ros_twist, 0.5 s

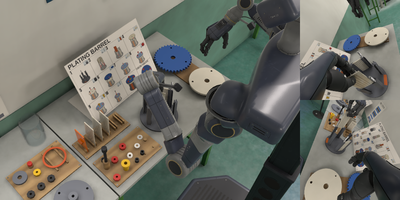R 363 -278 235, 0 0 -100, 47 88 0, 84, tips 15 -3 124, 24 96 125, 6 96 125, -10 40 66, -21 39 60. L 410 69 231, 0 -7 -100, -43 90 -7, 0, tips 15 -38 124, 24 -53 126, 7 -54 125, -10 -42 58, -22 -41 52. Base. Camera -102 819 1331, 37 -50 -78, -79 -61 2

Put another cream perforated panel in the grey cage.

right_twist: {linear: {x: 0.000, y: 0.000, z: 0.000}, angular: {x: 0.00, y: 0.00, z: 0.00}}
right_gripper: {position: 0.084}
right_thumb: {thumb_x: 0.000, thumb_y: 0.000, thumb_z: 0.000}
right_index: {index_x: 0.000, index_y: 0.000, index_z: 0.000}
right_middle: {middle_x: 0.000, middle_y: 0.000, middle_z: 0.000}
right_ring: {ring_x: 0.000, ring_y: 0.000, ring_z: 0.000}
right_little: {little_x: 0.000, little_y: 0.000, little_z: 0.000}
left_twist: {linear: {x: 0.001, y: 0.000, z: -0.089}, angular: {x: 0.00, y: 0.00, z: 0.00}}
left_gripper: {position: 0.000}
left_thumb: {thumb_x: 0.000, thumb_y: 0.000, thumb_z: 0.000}
left_index: {index_x: 0.000, index_y: 0.000, index_z: 0.000}
left_middle: {middle_x: 0.000, middle_y: 0.000, middle_z: 0.000}
left_ring: {ring_x: 0.000, ring_y: 0.000, ring_z: 0.000}
left_little: {little_x: 0.000, little_y: 0.000, little_z: 0.000}
cmd_vel: {linear: {x: 0.000, y: 0.000}, angular: {z: 0.000}}
